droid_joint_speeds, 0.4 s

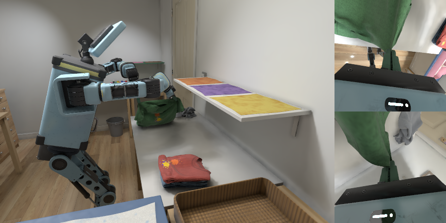R joints 111 7 -94 76 -125 59 -86, 651 67 227, 64 26 -72, 8 91 40, 2. L joints 127 47 -103 131 94 -61 80, 382 103 226, 11 -35 -93, -9 -94 34, 2. Torso joints 456. Base. Camera 143 -1196 598, 31 89 -33, 94 -33 -1

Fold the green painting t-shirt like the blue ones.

[-0.05, -0.24, 0.00, -0.28, 0.03, -0.04, -0.07, 1.00, -0.05, 0.24, -0.02, 0.05, 0.00, -0.03, -0.17, 0.97, 0.009, -0.005, -0.061, -0.032]
